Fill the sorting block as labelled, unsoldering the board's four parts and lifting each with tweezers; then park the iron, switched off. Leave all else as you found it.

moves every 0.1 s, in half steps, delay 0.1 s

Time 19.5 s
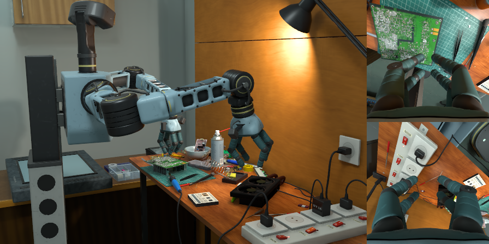C510 R546577530522596515415511551037t519473631i519527631m481527631r481473631e463541499 L486606671500600500576500435012t519514631i519486631m481486631r481514631e442534731

R421494626495470509500
R421500626495470509500
R423504626495470509500
R423510626495470509500e540472519
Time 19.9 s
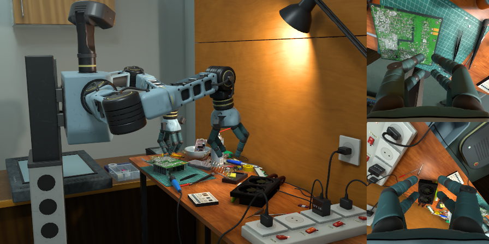C510 R533577552515598514407509535037t519473631i519527631m481527631r481473631e464540499 L486606671500600500576500435012t519514631i519486631m481486631r481514631e442534731

R423514626493470507500e549466528
R423518626493472507500e559460533
R425524624493472505500e567460544
R425528624493472507500e576460555
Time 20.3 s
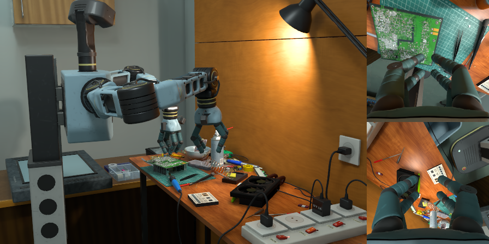C510 R520579574509599511402507518037t519473631i519527631m481527631r481473631e473535503 L486606671500600500576500435012t519514631i519486631m481486631r481514631e442534731

R427534622493472505500e582458572
R427538622493472505500e586460589
R430544621493474505500e585462601
R432550619495474505500
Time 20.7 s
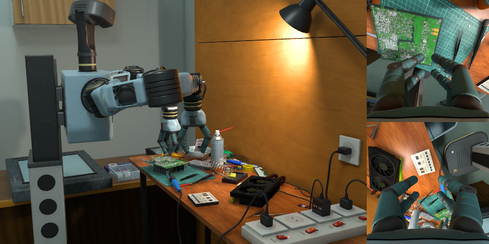C510 R508586596504600507400504501037t519473631i519527631m481527631r481473631e487527515 L486606671500600500576500435012t519514631i519486631m481486631r481514631e442534731

R434560617496476504500
R439568612496476504500
R446574600496478502500
R456576585496480502500e538524619
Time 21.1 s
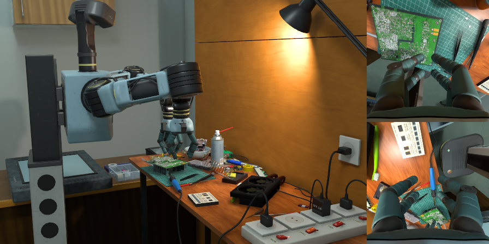C510 R498597616501600502401501487037t519473631i519527631m481527631r481473631e501524537 L486606671500600500576500435012t519514631i519486631m481486631r481514631e442534731

R464568566498484500500e523520597
R474554547500488500500e514522566
R485532526e506514537
Re502506516
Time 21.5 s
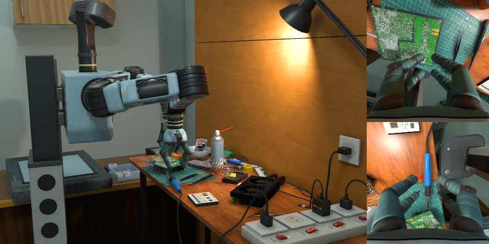C510 R492608627501600500403500477037t519473631i519527631m481527631r481473631e507528556 L486606671500600500576500435012t519514631i519486631m481486631r481514631e442534731

hold
hold
R498500500500500500500
hold
hold
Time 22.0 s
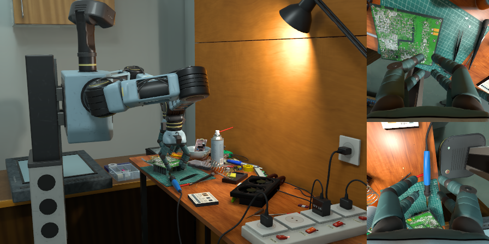C510 R492609628501600500403501477037t519473631i519527631m481527631r481473631e507528558 L486606671500600500576500435012t519514631i519486631m481486631r481514631e442534731

hold
hold
R498500496
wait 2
R500500498
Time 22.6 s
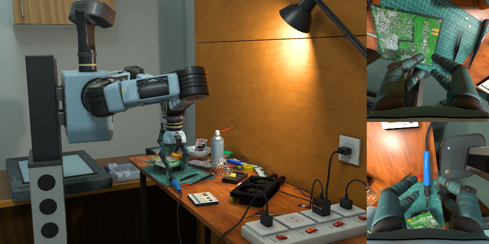C510 R492609628501600500403501477037t519473631i519527631m481527631r481473631e507528558 L486606671500600500576500435012t519514631i519486631m481486631r481514631e442534731

hold
hold
hold
R498522500
R500546500
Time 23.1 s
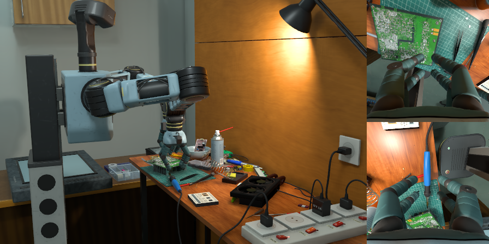C510 R492609628501600500403501477037t519473631i519527631m481527631r481473631e507528557 L486606671500600500576500435012t519514631i519486631m481486631r481514631e442534731

R500562500500500502500
R502564500
R500554500
R498546500
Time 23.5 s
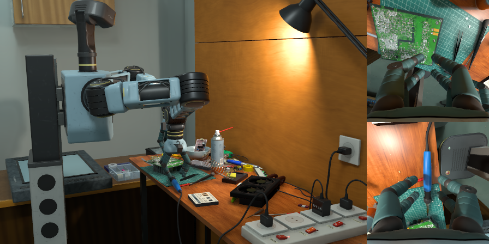C510 R492619628499600500403499477037t519473631i519527631m481527631r481473631e508534560 L486606671500600500576500435012t519514631i519486631m481486631r481514631e442534731

R498536500
R498530498
R498518498
R498508500
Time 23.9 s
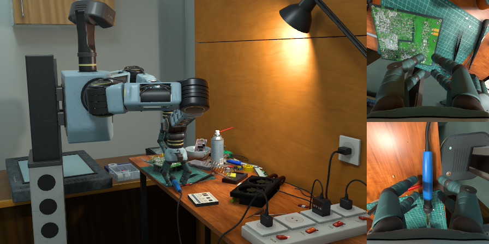C510 R492626628499600500403499477037t519473631i519527631m481527631r481473631e508538561 L486606671500600500576500435012t519514631i519486631m481486631r481514631e442534731

hold
hold
hold
Rt500505500i500495500m500495500r500504500
hold
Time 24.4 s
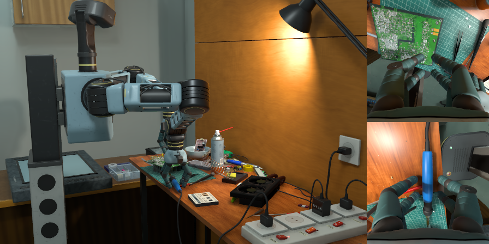C510 R492627628500600500403500477037t519473631i519527631m481527631r481474631e508538561 L486606671500600500576500435012t519514631i519486631m481486631r481514631e442534731

Rt500505500i500495500m500495500r500504500
Rt500505500i500495500m500495500r500504500
Rt500505500i500495500m500495500r500504500
Rt500505500i500495500m500495500r500504500
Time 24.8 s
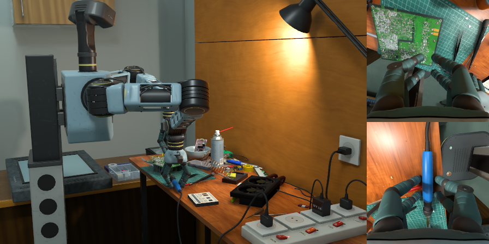C510 R492627628500600500403500477024t519480631i519521631m481521631r481478631e508538561 L486606671500600500576500435012t519514631i519486631m481486631r481514631e442534731

Rt500505500i500495500m500495500r500504500
Rt500501500i500495500m500495500r500504500
Ri500499500m500500499r500504501
Rt500507497i500490496m500491496r500508497
